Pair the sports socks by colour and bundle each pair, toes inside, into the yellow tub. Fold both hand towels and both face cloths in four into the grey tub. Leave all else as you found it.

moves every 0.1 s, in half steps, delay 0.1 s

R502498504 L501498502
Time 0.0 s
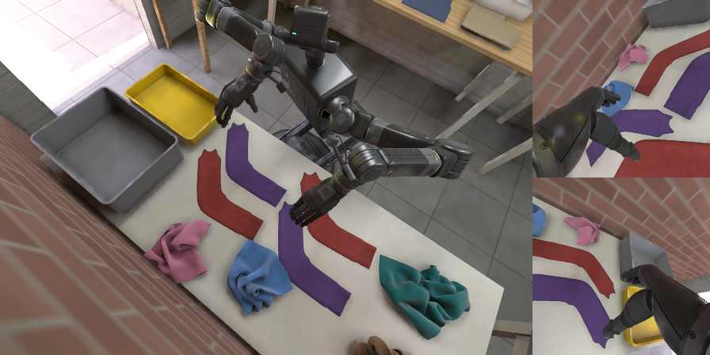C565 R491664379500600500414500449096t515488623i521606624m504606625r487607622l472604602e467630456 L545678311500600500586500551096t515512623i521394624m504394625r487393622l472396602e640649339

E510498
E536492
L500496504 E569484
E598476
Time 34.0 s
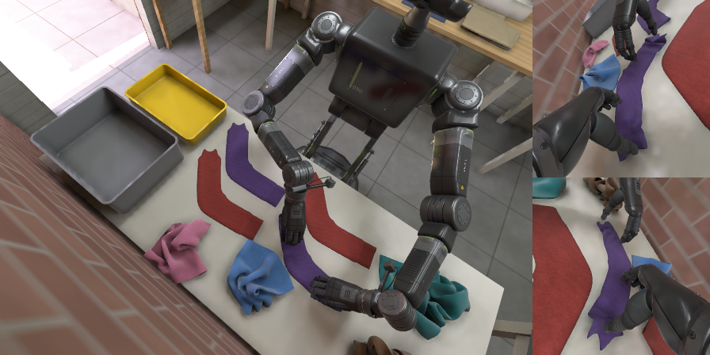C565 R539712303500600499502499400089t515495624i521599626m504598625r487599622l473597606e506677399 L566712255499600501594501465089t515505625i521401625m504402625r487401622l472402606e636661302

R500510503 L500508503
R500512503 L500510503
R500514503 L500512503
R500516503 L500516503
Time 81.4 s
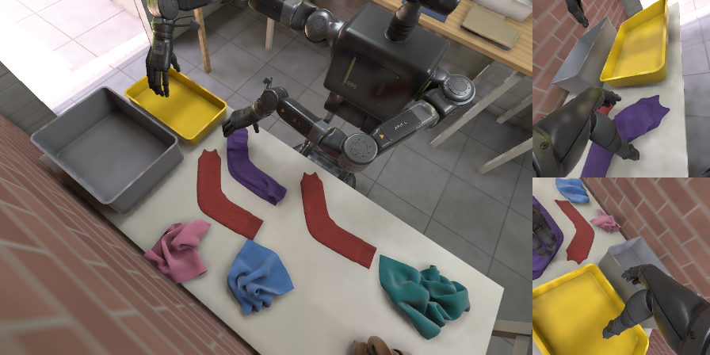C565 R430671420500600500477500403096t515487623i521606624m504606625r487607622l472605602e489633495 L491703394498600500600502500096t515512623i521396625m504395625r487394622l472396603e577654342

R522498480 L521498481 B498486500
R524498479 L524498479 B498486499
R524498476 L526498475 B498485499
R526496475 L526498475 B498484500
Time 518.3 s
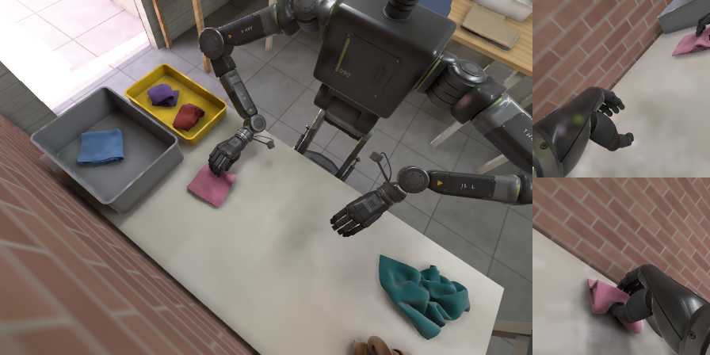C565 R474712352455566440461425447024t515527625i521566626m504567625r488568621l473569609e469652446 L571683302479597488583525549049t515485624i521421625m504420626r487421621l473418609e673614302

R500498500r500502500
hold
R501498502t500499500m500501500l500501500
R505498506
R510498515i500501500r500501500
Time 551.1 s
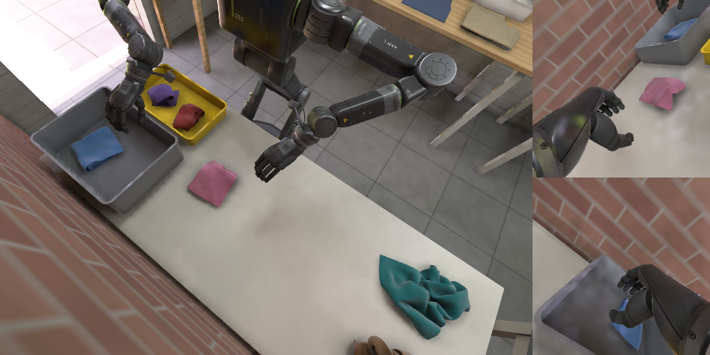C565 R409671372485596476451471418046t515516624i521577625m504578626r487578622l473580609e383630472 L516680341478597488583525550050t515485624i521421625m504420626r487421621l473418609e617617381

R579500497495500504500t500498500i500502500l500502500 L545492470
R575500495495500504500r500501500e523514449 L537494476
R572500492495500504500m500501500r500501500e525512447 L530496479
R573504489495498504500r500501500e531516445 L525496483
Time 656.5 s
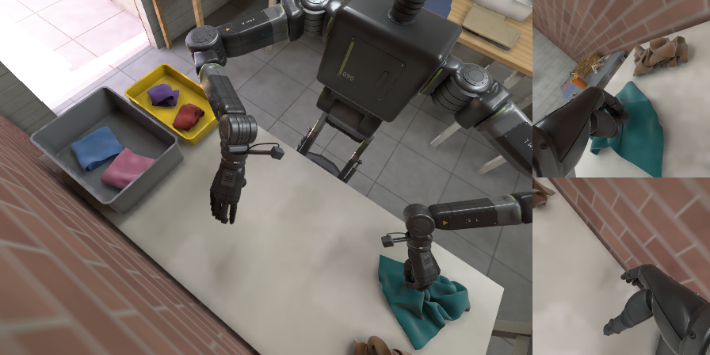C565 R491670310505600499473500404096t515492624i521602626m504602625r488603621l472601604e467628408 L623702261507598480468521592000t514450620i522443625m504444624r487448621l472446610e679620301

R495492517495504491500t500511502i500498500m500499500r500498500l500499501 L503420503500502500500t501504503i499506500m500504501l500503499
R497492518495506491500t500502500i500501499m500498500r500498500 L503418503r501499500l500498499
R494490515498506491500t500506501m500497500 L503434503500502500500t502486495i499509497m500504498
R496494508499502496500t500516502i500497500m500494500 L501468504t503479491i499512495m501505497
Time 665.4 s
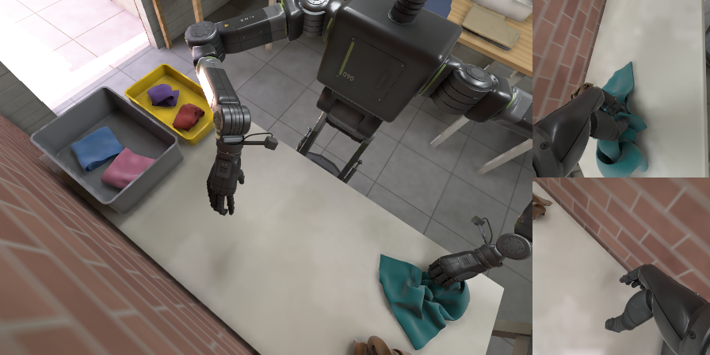C565 R490668314514599495468500405083t515498625i521594627m504598625r488599621l472597606e466629414 L656710266503596471600500510002t517458622i521441625m504441625r487443623l473444609e707619336

R498494510498504494500t500501500i500506498m500499500r500498500l499500500 L493432495501498502500
R498494510498504494500i500504498m500499500l500499500 L491430492502496506500
R496494511497504493500t500502500i500503498m500498500r500498500l500499501 L488426489505494509500t502473486
R496494511497506493500 L484426487506492513500
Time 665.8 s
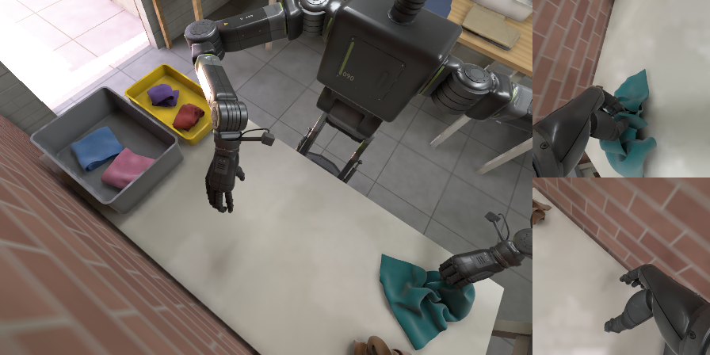C565 R490667315518598493465500406086t515496625i521596627m504598625r488598621l472598606e465629416 L655696265501596471599502511002t517458622i521441625m504441625r487444623l473444609e709616340

R494492512497506490500t500502500i500504498m500498500r500498500l500499501 L483424485507490515500r500503499
R494490512497506490500i500504498l500499500 L482422487508490517500i499519492m501510496l500501500
R494492512495506491500t500502500i500507498r500498500l500498501 L480422485508488517500
R497492512495506491500t500513501i500501500m500496500 L479422483507488518500
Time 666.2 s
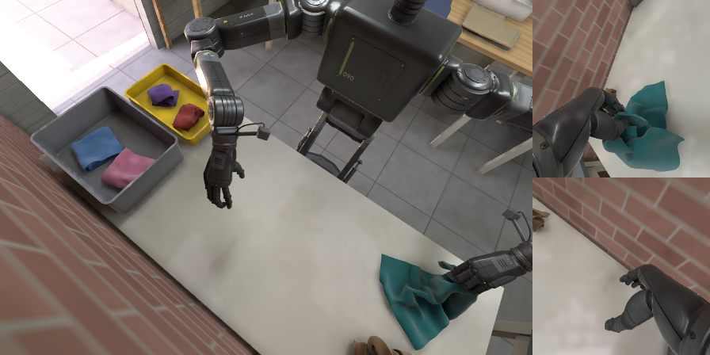C565 R489665317524597490462500408082t515499625i521595627m504596625r488596621l472597606e464630420 L651681262493597476598511518002t517457622i521441625m504441625r487444622l473444609e710615342

R496492514494506489500t500502500i500505498m500497500r500498500l500499500 L479424483507488518500
R494492512496506488500i500498499l500499500 L477422485505486516500
R493492513496506488500t500500499i500501500m500499500 L476424486505486516500
R494492515494508489500t500514500i501500500m500496500l500501500 L477424488504488515500
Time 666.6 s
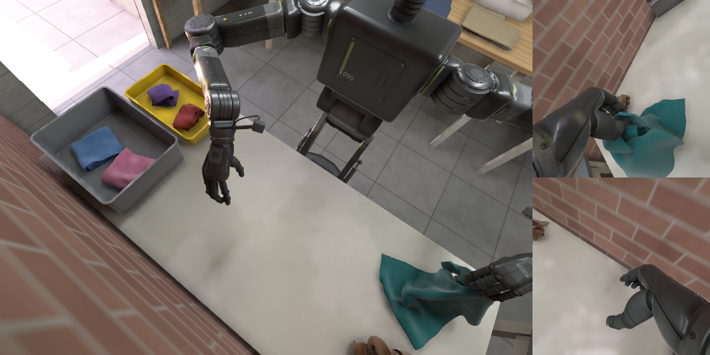C565 R489664319530594486457500409076t515503625i521595627m504593625r488594621l472594607e464630424 L647665259483596479593523527001t517457622i522441625m504441625r487444622l473445609e710614342

R496492514494508489500t500500499i501507498m500498500r500497500l500499501 L477424488504488512500
R496492514494506489500t500496500i500500498 L475422492502486509500
R496492514494506489500t500494500i500498498m500499500r500496500l500497501 L474422493502486509500
R494492515494508489500i500496498 L471418495503486507500
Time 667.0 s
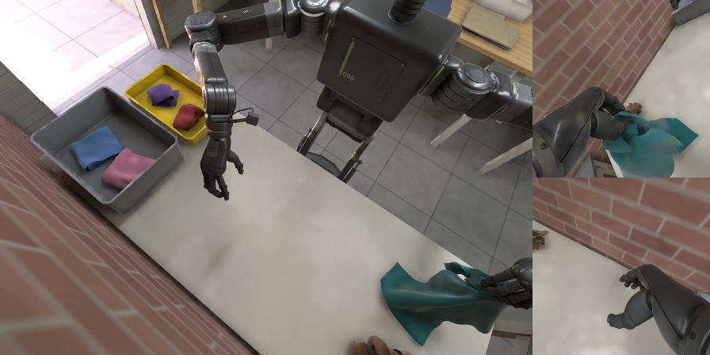C565 R489662322536591481453500412072t515506624i521596627m504590625r488592621l472593608e463631429 L642649256476595480588530537001t517457622i522441625m504441625r487444622l473445609e709613341

R493492516493508488500t500504500i500504500 L466414496502486506500
R493492516493508488500t501515499i500499501m500495499r500499500l500499500 L464414500501484507500
R493492516493508488500t500501500i500497500m500497500r500497500l500497501 L461412503501484507500e492502481
R493492516493508488500t500498500i500492499 L458414505501484507500e487502472
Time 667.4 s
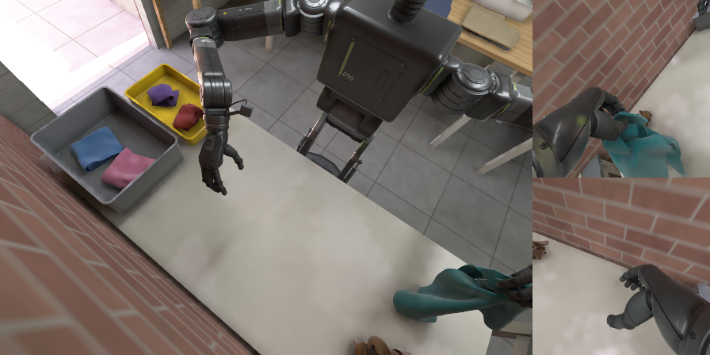C565 R488660325542587474448500415067t515510625i521595626m504588625r488589621l472591608e463632435 L636632255473594478582534546001t517457622i522441625m504441625r487444622l473445609e708611339

R495492517491508489500t499498500i500503499 L455412505501482507500
R495492517491508489500t500509499i500503500m500497500 L455418508501482504500
R494494518493508488500t500501500i500497500r499497500l500497500 L453424509501482504500
R493492516491508489500i500492500 L452430513501482504500
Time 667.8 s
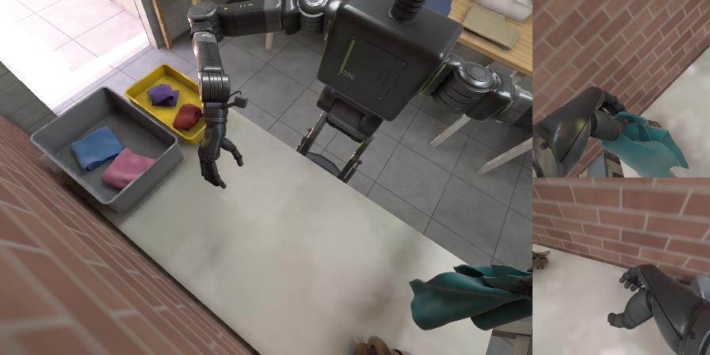C565 R487659327547582467443500418063t515512624i521593626m504586625r488587621l472588609e463632441 L627615256472593476574537556001t517457622i522441625m504441625r487444622l473445609e706611333

R494492515491508489500t500502500i500501500r500498500 L452436513501482504500
R497492515492508491500t501513499i500500501m500497500r500499500 L451446516500482503500
R497492515492508491500t500501500i500497500r500497500l500498500 L453456518498484501500
R497490512492506491500i500492499 L453464518498484501500
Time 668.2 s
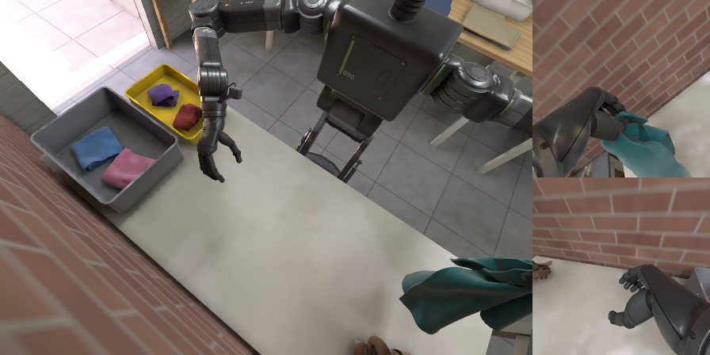C565 R486657330551576460438500421055t515516624i521590626m504583625r487584621l472585609e464632447 L618602258473592473565539565001t516457622i522441625m504441625r487444622l473445609e700610323

R497490512492506491500t499494500i500493499m500498500r500497500l500497500 L454470519500484500500e455504447
R499492511492508491500t500502500i500504500 L451474522502484499500
R497492512494508492500t500500499i500499500 L449476523500486500500
R497488512492506493500t500502500i500497500r500499500l500499500 L448474524500486500500
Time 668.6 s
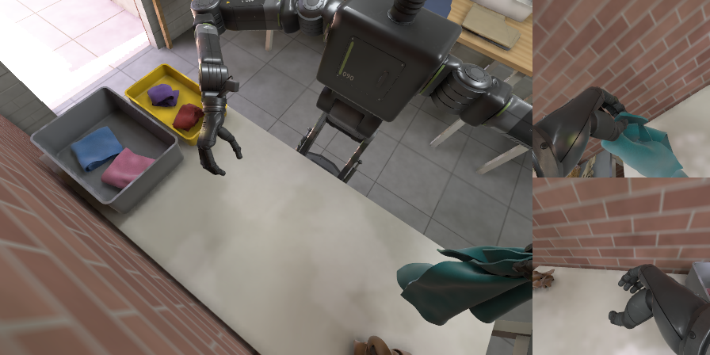C565 R486655333554570453434500425052t515514624i521583626m504580625r487581621l472582609e465632452 L608596261476592470557539572001t516457622i522441625m504441625r487444622l473445609e691610312

R500492513494506492500t500507499i500492499m500498499r500498500l500499500 L447478527500486497500
R500492513492508491500t500501500i500498500m500498500 L446478528500484497500
R499492511491508492500t500501500i500499500m500499500r500498500l500498500 L444478529502484499500
R499492511492506493500t500505500i500497500m500498500 L443480531502486499500
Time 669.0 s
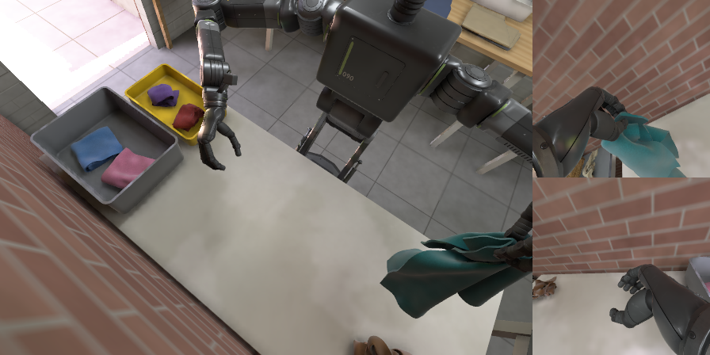C565 R486653335555564447430500428044t515519624i521578625m504578625r487579621l472581609e465631456 L597591266480592467549538578001t516457622i522441625m504441625r487444622l473445609e678608301

R500490513492506493500t500500501r500498500l500498500 L439482533502486499500
R502490512492506493500t500503500 L438482534502486499500
R500490510492508493500t500498500l500499500 L439484536502486499500e427452482
R500490510495506494500i500499500m500498500r500498500l500498500 L438484537502488499500e438440493
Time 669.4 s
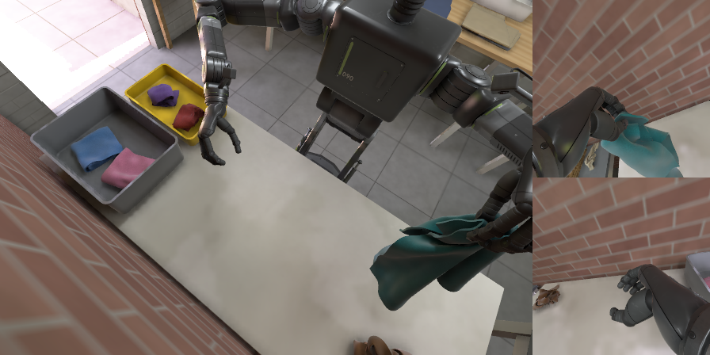C565 R486651337555558441427500432041t515520624i521576625m504577625r487577621l472579609e466631460 L585588272483593467541537583001t516457622i522441625m504441625r487444622l473445609e661602293

R503490510493506495500t500499500m500499500 L439486539503488497500e443430502
R503490510493506495500t500502500m500501500r500498500 L437488540503488497500e442428508
R503490510492506493500t501508499i500497500m499500500r500498500l501498500 L437488543503486497500e438432512
R502488509492506493500t500501500i500498500m500497500 L435490544504488499500e435432519
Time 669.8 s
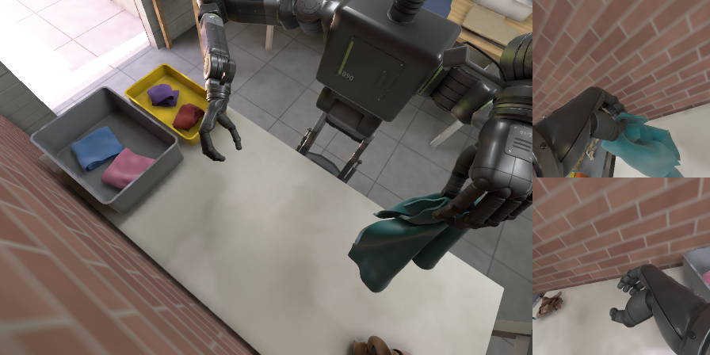C565 R486649338555553435424500435041t515520624i521575625m504576625r487575621l472577609e467630463 L571585280488594467533535588001t516457622i522441625m504441625r487444622l473445609e649588292

R502490509493508495500t500505499i500497500m500498500r500498500l500498500 L434492545504488499500e438430524
R505490509493508495500t499498500i500500501m500500501r500499500 L432494547504488499500e435428531
R505490509493506495500t500499500i501500500m500500501r500499500l500499500 L435496547506488498500e436434536
R504494505t500506499i500496499m500498499 L457496532504492499500e457456529
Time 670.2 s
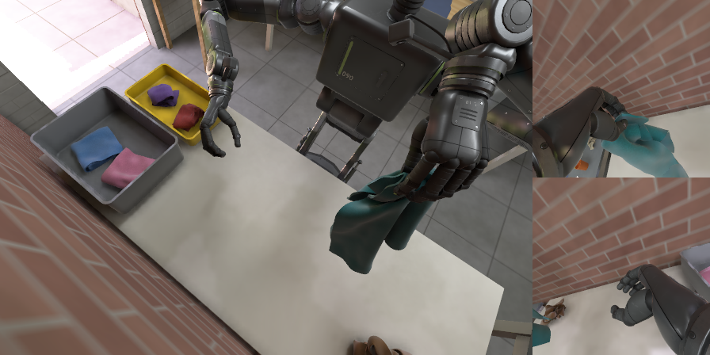C565 R486647340553547430420500439034t515524624i521572625m504574625r487573621l472575609e469630466 L557584289492595469526532591001t515457622i522441625m504441625r487444622l473445609e635574297

Rt500499501i500499500m500497500 L484496513
R504496499m500498500
hold
Rt500498500
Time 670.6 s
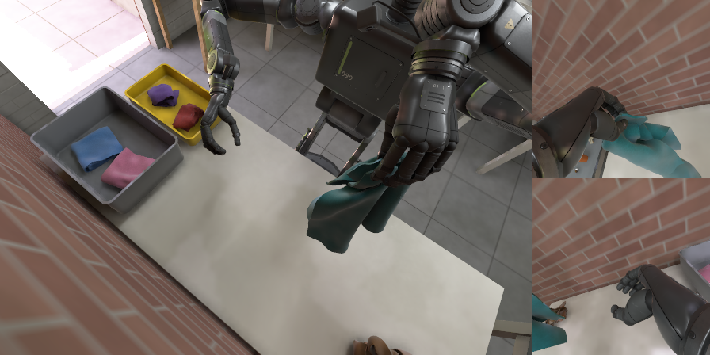C565 R486647341553545429420500440033t515524624i521571626m504572625r487573621l472575609e469630467 L551583293493595471522530593001t515457622i522441625m504441625r487444622l473445609e630568301

hold
hold
L503498500
hold
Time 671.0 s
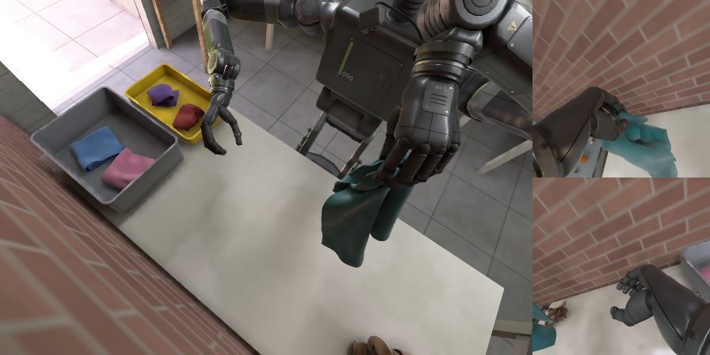C565 R486646341553545429420500440035t515522624i521572626m504572625r487573621l472575609e469630467 L551583293493595471523530593001t515457622i522441625m504441625r487444622l473445609e630568300

hold
L504498499
hold
hold
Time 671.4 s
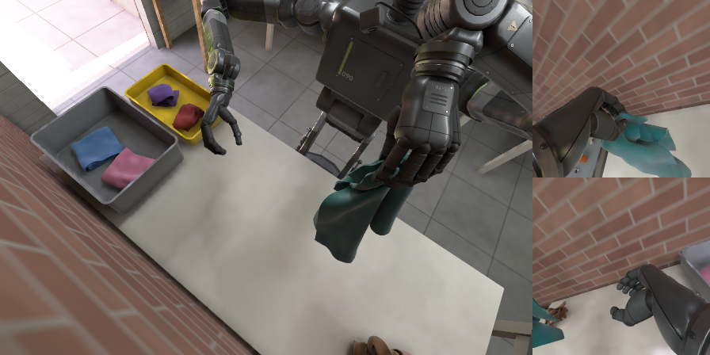C565 R486646341553546429420500440035t515522624i521572626m504572625r487573621l472575609e469630467 L551583293493595471523530593001t515457622i522441625m504441625r487444622l473445609e630568300

hold
hold
hold
hold
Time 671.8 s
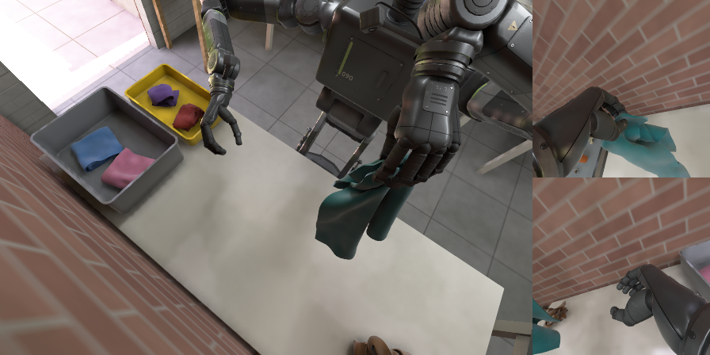C565 R486646341553546429420500440035t515522624i521572626m504572625r487573621l472575609e469630467 L551583293493595471523530593001t515457622i522441625m504441625r487444622l473445609e630568300

hold
hold
hold
hold
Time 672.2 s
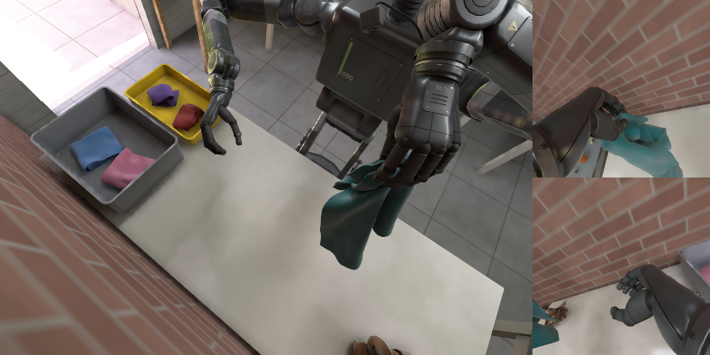C565 R486646341553546429420500440035t515522624i521572626m504572625r487573621l472575609e469630467 L551583293493595471523530593001t515457622i522441625m504441625r487444622l473445609e630568300

hold
hold
hold
hold
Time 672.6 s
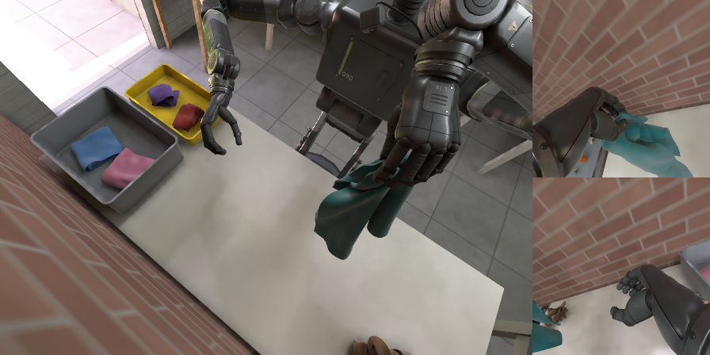C565 R486646341553546429420500440035t515522624i521572626m504572625r487573621l472575609e469630467 L551583293493595471523530593001t515457622i522441625m504441625r487444622l473445609e630568300

hold
hold
hold
hold
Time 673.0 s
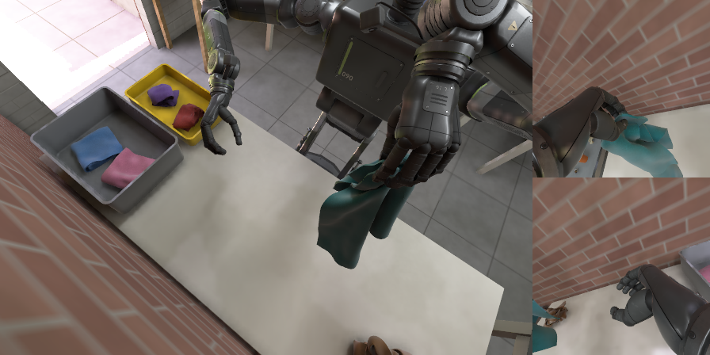C565 R486646341553546429420500440035t515522624i521572626m504572625r487573621l472575609e469630467 L551583293493595471523530593001t515457622i522441625m504441625r487444622l473445609e630568300

hold
hold
hold
hold
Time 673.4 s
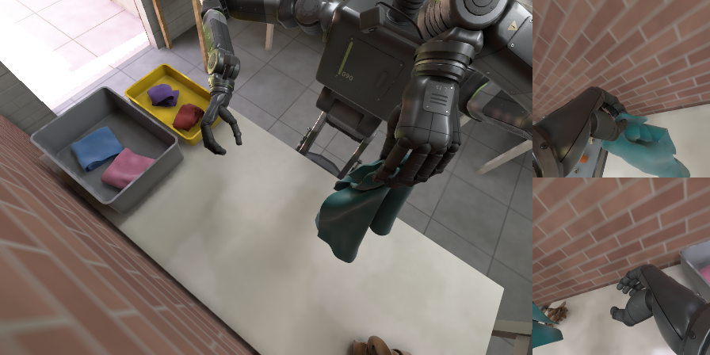C565 R486646341553546429420500440035t515522624i521572626m504572625r487573621l472575609e469630467 L551583293493595471523530593001t515457622i522441625m504441625r487444622l473445609e630568300

hold
hold
hold
hold
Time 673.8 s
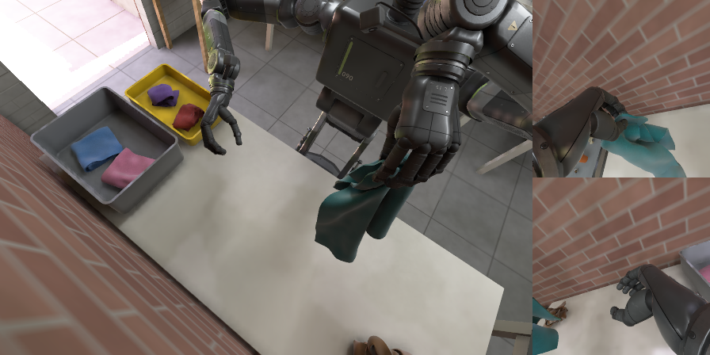C565 R486646341553546429420500440035t515522624i521572626m504572625r487573621l472575609e469630467 L551583293493595471523530593001t515457622i522441625m504441625r487444622l473445609e630568300

hold
hold
hold
hold
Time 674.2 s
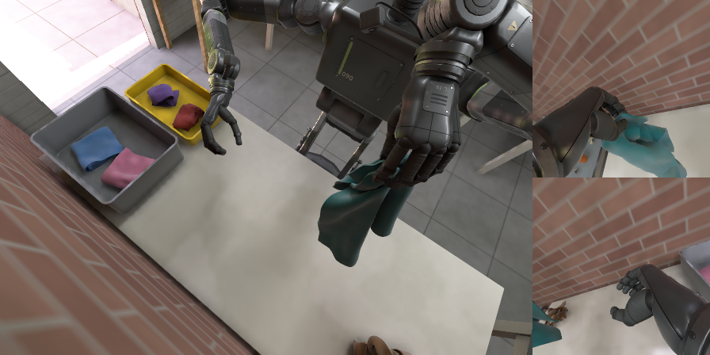C565 R486646341553546429420500440035t515522624i521572626m504572625r487573621l472575609e469630467 L551583293493595471523530593001t515457622i522441625m504441625r487444622l473445609e630568300

hold
hold
hold
hold
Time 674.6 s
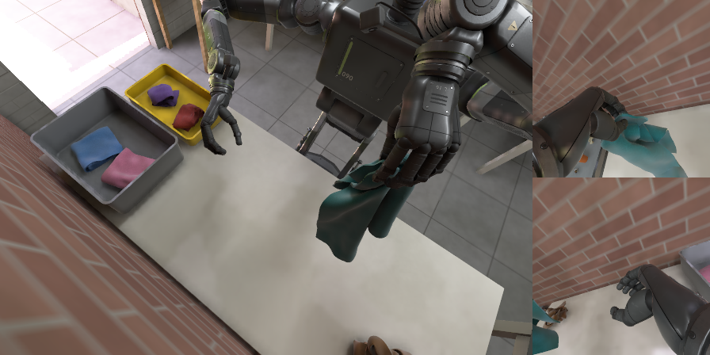C565 R486646341553546429420500440035t515522624i521572626m504572625r487573621l472575609e469630467 L551583293493595471523530593001t515457622i522441625m504441625r487444622l473445609e630568300

hold
hold
hold
hold
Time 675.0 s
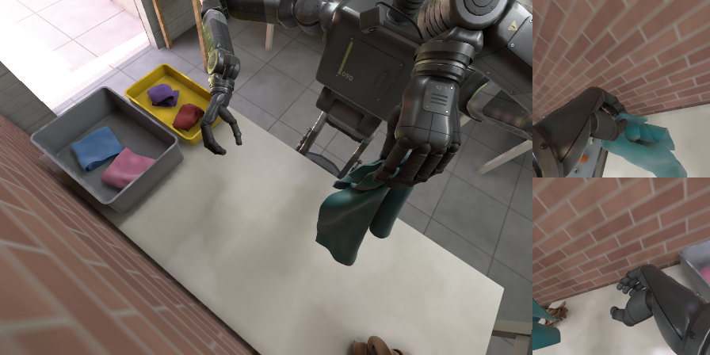C565 R486646341553546429420500440035t515522624i521572626m504572625r487573621l472575609e469630467 L551583293493595471523530593001t515457622i522441625m504441625r487444622l473445609e630568300

hold
hold
hold
hold
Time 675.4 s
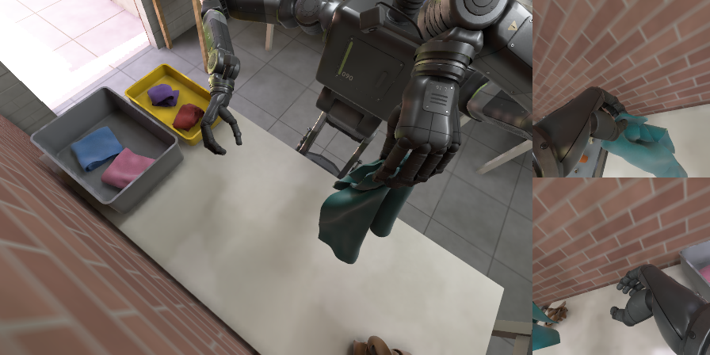C565 R486646341553546429420500440035t515522624i521572626m504572625r487573621l472575609e469630467 L551583293493595471523530593001t515457622i522441625m504441625r487444622l473445609e630568300

hold
hold
hold
hold
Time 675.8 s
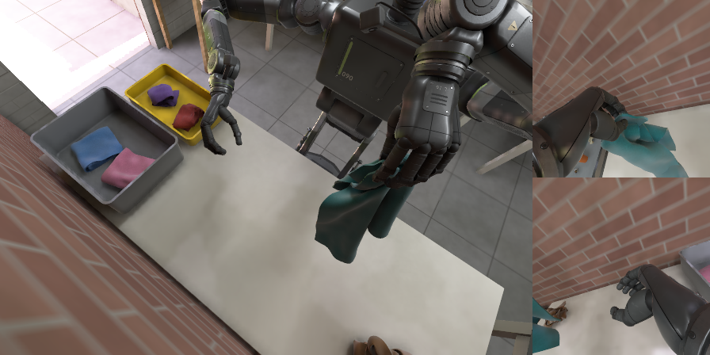C565 R486646341553546429420500440035t515522624i521572626m504572625r487573621l472575609e469630467 L551583293493595471523530593001t515457622i522441625m504441625r487444622l473445609e630568300

hold
hold
hold
hold
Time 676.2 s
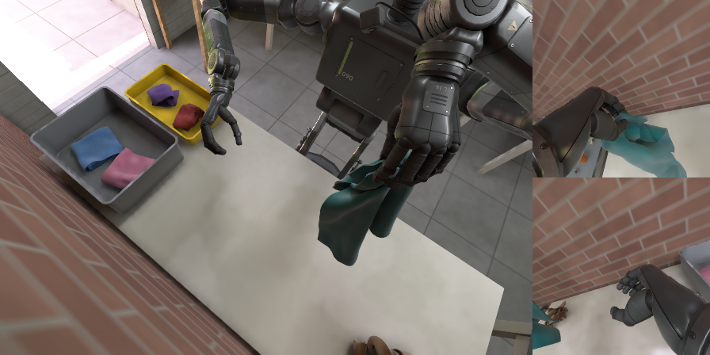C565 R486646341553546429420500440035t515522624i521572626m504572625r487573621l472575609e469630467 L551583293493595471523530593001t515457622i522441625m504441625r487444622l473445609e630568300

hold
hold
hold
hold
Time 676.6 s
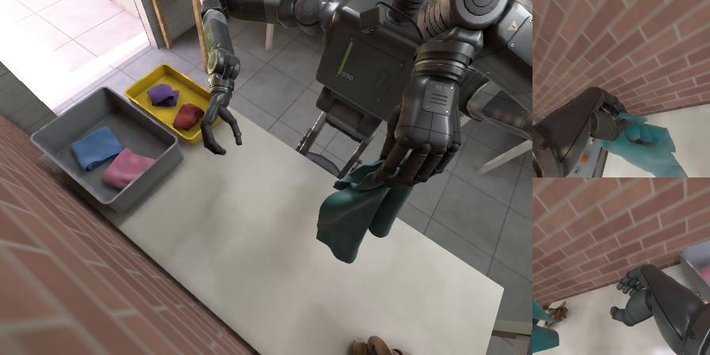C565 R486646341553546429420500440035t515522624i521572626m504572625r487573621l472575609e469630467 L551583293493595471523530593001t515457622i522441625m504441625r487444622l473445609e630568300

hold
hold
hold
hold
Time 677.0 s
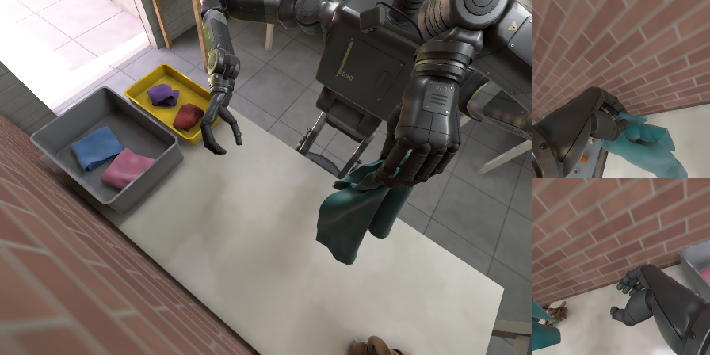C565 R486646341553546429420500440035t515522624i521572626m504572625r487573621l472575609e469630467 L551583293493595471523530593001t515457622i522441625m504441625r487444622l473445609e630568300

hold
hold
hold
hold
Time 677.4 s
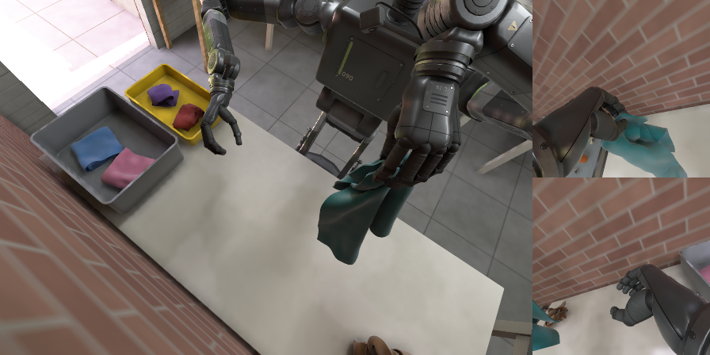C565 R486646341553546429420500440035t515522624i521572626m504572625r487573621l472575609e469630467 L551583293493595471523530593001t515457622i522441625m504441625r487444622l473445609e630568300

hold
hold
hold
hold
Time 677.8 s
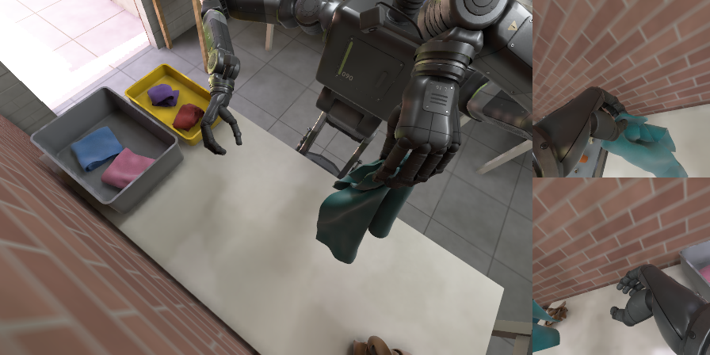C565 R486646341553546429420500440035t515522624i521572626m504572625r487573621l472575609e469630467 L551583293493595471523530593001t515457622i522441625m504441625r487444622l473445609e630568300

hold
hold
hold
hold
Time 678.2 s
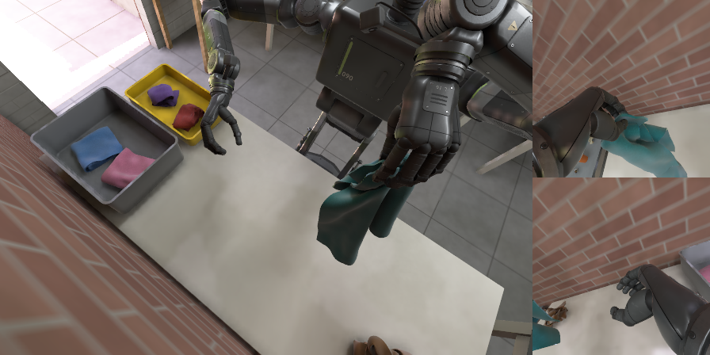C565 R486646341553546429420500440035t515522624i521572626m504572625r487573621l472575609e469630467 L551583293493595471523530593001t515457622i522441625m504441625r487444622l473445609e630568300

hold
hold
hold
hold
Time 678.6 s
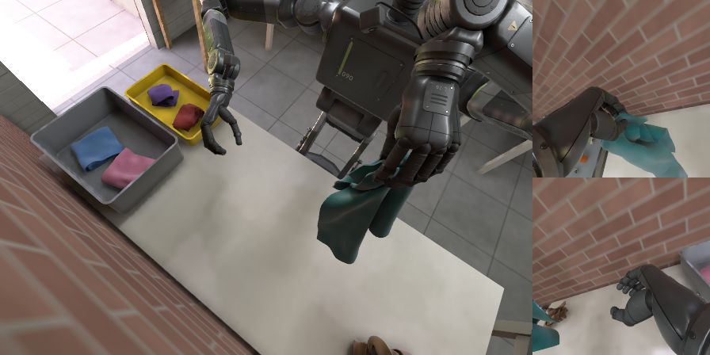C565 R486646341553546429420500440035t515522624i521572626m504572625r487573621l472575609e469630467 L551583293493595471523530593001t515457622i522441625m504441625r487444622l473445609e630568300

hold
hold
hold
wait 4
R525488483497492493500i500499500m500499500r500499500l500499500e493504482
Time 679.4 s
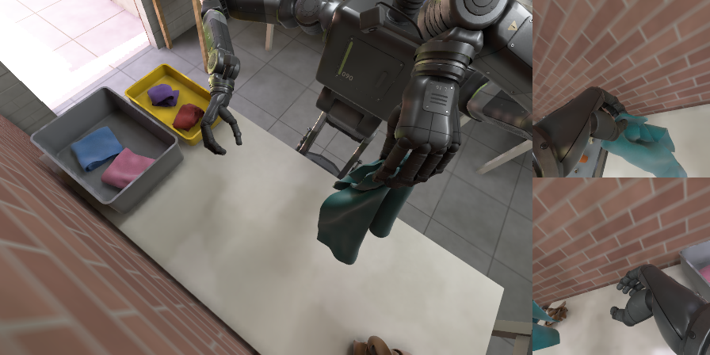C565 R486646341553546429420500440035t515522624i521572626m504572625r487573621l472575609e469630467 L551583293493595471523530593001t515457622i522441625m504441625r487444622l473445609e630568300

R548478464492482483500m500499500r500498500e487512462
R561474454491476479500t500505499i500497499l500499500
R561474454492476481500t500502500i500499500m500499500l500498500
R560474457494476479500t500503500i500497500
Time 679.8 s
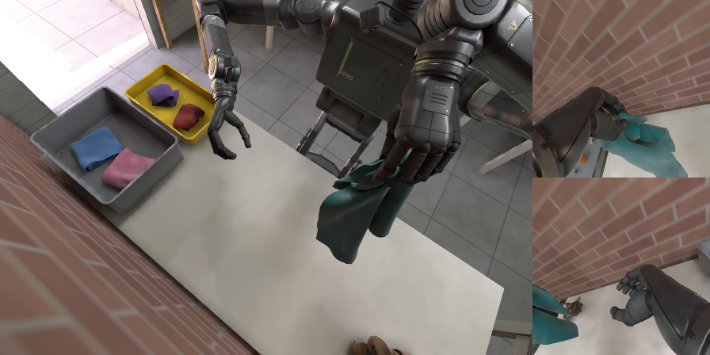C565 R494643335565537433427505432033t515523624i521570625m504571625r487571621l472574609e467632461 L551584293493595471523530593001t515457622i522441625m504441625r487444622l473445609e630568300

R560474457495476478500t500500501i500499500m500498500r500499500
R560474457495476478500t500503500i500498500
R560472457495478478500t500501500i500499500r500498500l500499500
R560474457498480478500t500499500i500501500m500499500
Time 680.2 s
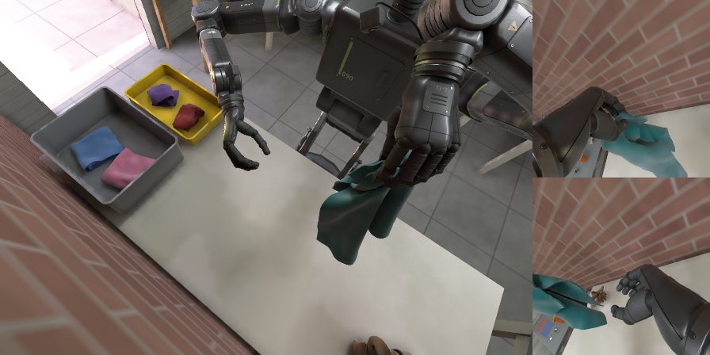C565 R507637327580524445441513420028t515525624i521568625m504569625r488570621l472572609e465635448 L551583293493595471523530593001t515457622i522441625m504441625r487444622l473445609e630568300

R560474457499478480500t500499500i500499500l500498500
R561474458499478480500i500499500m500499500
R561474458501480479500i500499500r500499500e506516428
R563474457501480479500t500505499i500498499m500499499e512518426
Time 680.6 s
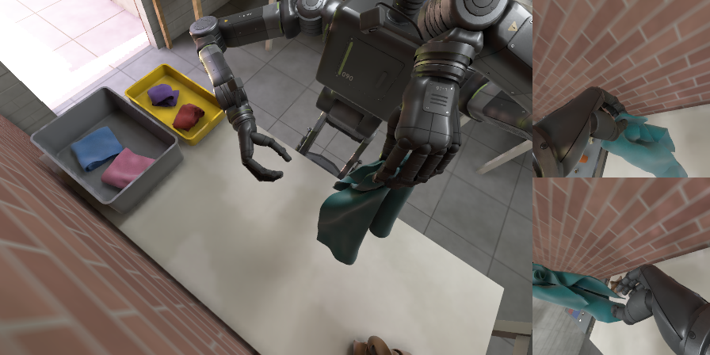C565 R520632318590510458457520412028t515525624i521567625m504568625r488569621l472570609e465640433 L551584292493595471523530593001t515457622i522441625m504441625r487444622l473445609e630568300

R560474457501480479500t500502500i500499500m500498500r500498500l500499500
R561474458504480479500t500504499i500498500m500499500r500499500
R558476461505482481500t501508498i500496499m500498500
R540482476503490488500t500499500i500501500m500499500
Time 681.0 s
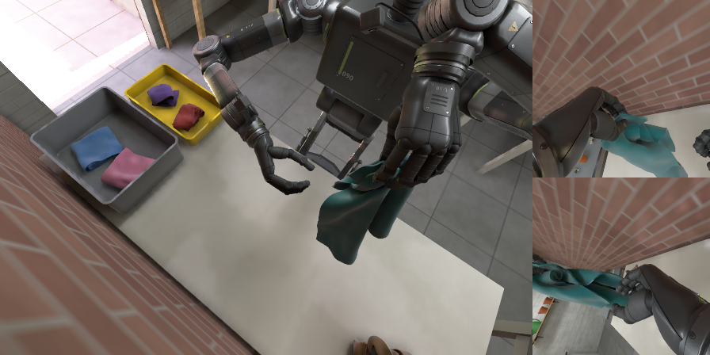C565 R533626310596496472474527407023t515528624i521566625m504567625r488567621l472569609e469644418 L551584292493595471523530593001t515457622i522441625m504441625r487444622l473445609e630568300

hold
R500498503500500500500
Rt500498501m500501500
hold
